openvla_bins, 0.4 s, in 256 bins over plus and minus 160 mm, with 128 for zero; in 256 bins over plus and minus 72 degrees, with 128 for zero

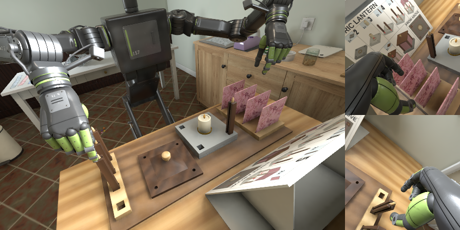R -179 72 371, 12 80 59, 46 48 -75, 30, tips 15 16 124, 15 78 126, 7 44 74, -10 40 66, -21 39 60. L 307 -167 574, -11 80 59, 4 -59 81, 35, tips 15 -12 125, 15 -81 125, 6 -43 74, -10 -40 66, -21 -39 59. Base. Camera 1277, -12 -80 -59

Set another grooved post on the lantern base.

128 136 134 128 128 128 59 128 132 128 128 123 128 128 128 128 128 128 128 128 128 128 128 128 128 128 128 128 95 128 128 128 128 128 128 128 128 128 128 128 128 128 128 128 128 128 128
